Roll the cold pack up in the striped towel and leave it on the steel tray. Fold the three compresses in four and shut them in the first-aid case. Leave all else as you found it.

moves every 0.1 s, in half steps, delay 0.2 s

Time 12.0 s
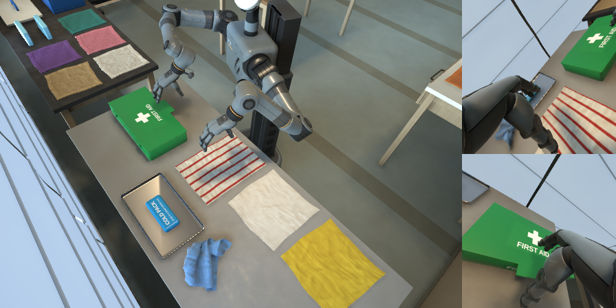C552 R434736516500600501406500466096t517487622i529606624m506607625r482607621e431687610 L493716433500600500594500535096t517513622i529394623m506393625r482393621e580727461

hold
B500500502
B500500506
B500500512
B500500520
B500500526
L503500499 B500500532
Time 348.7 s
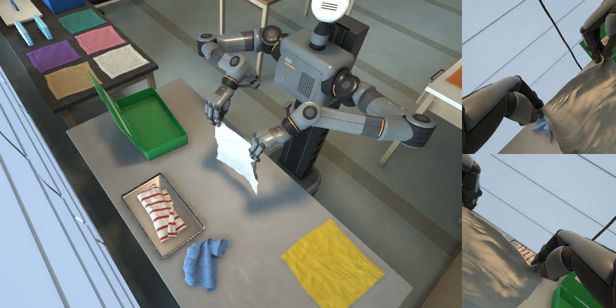C552 R494698439484595472431469434000t513542623i524548624m506551626r487548621e479688547 L527695398469594484582535546000t513457623i524451624m506449626r487452620e652671407

R498494499506508510500 L501506494499486497500
R500496500503504506500 L500504496501492498500
R498498499502502504500 L500502496500494500500
hold
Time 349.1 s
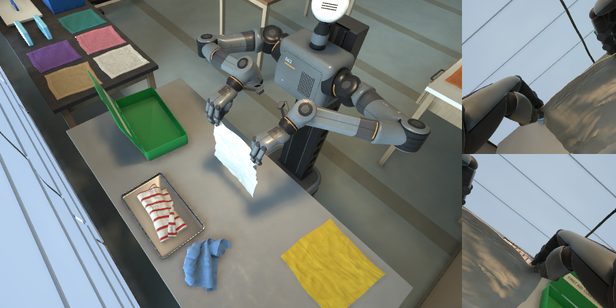C552 R493697439475594477430466437000t513542623i524548624m506551626r487548621e480685543 L527696397472594481577534554000t513457623i524451624m506449627r487452620e649673405

hold
hold
hold
hold
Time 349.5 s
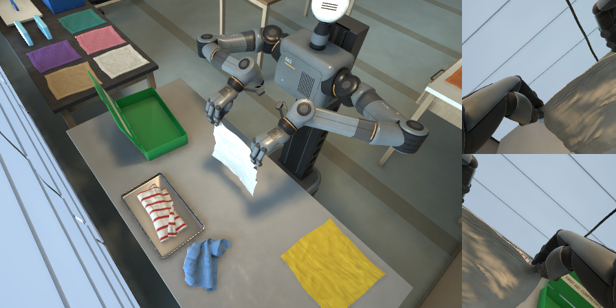C552 R493696438475594477430466437000t513542623i524548624m506551626r487548621e480685542 L527696397472594480576534555000t513457623i524451624m506449627r487452620e649673405

hold
hold
hold
hold
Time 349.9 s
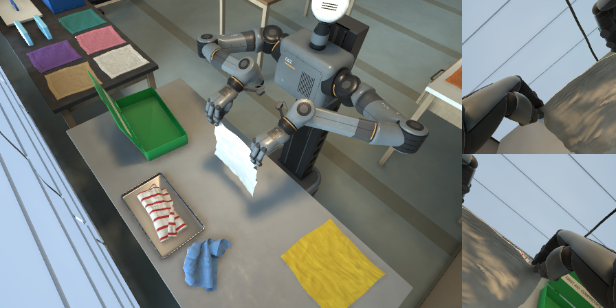C552 R493696438475594477430466437000t513542623i524548624m506551626r487548621e480685542 L527696397472594480576534555000t513457623i524451624m506449627r487452620e649673405

hold
hold
hold
R501500503 L501500503
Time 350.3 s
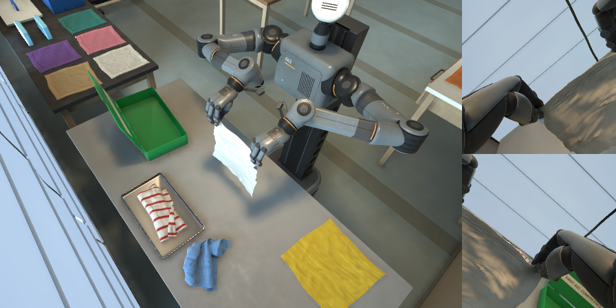C552 R493696438475594477430466437000t513542623i524548624m506551626r487548621e480685542 L527696397472594480576534555000t513457623i524451624m506449627r487452620e649673405

R500502504 L500500504
R498504508 L498502508501500498500e494496499
R495506513 L495504513
R494506518 L494504518
